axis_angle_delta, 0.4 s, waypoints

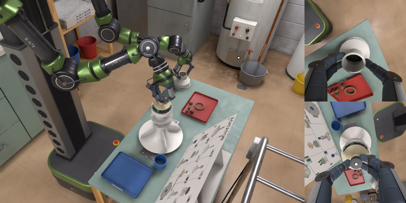R 558 -12 1013, 0 0 -100, -95 30 0, 19, tips 0 -18 145, 12 18 147, -12 18 146. L 523 408 821, 0 0 -100, 66 75 0, 42, tips 0 27 144, 12 -31 146, -12 -31 146. Base. Camera 814 -680 1722, -29 64 -71, 91 41 0

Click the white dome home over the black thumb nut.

right position: -0.1 0.0 0.0; rotation: -0.02 -0.05 -1.00 9.0; gripper: 0.2; thumb: 0.0 2.8 -1.5; index: 0.0 -2.5 -1.0; middle: 0.0 -2.3 -1.0
left position: 0.0 0.0 0.0; rotation: 0.76 -0.65 0.01 0.1; gripper: 2.7; thumb: 0.0 -4.0 -2.1; index: 0.0 3.7 -1.4; middle: 0.0 3.7 -1.4
base: 0.0 0.0 0.0
